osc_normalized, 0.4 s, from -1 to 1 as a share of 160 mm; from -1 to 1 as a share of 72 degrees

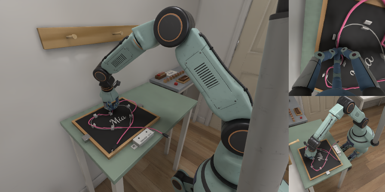R 551 74 814, 19 -21 -96, -95 21 -24, 0, tips 0 -5 147, 6 4 148, -5 3 147. Base. Camera -10 448 1271, 56 -66 -50, -75 -66 3

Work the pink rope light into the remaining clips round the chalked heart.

[0.018, 0.011, -0.001, 0.004, 0.004, 0.076, 0.45, 0.000, 0.000, 0.000, 0.000, 0.000, 0.000, 0.000, 0.000, 0.000, 0.000, 0.000, 0.000]
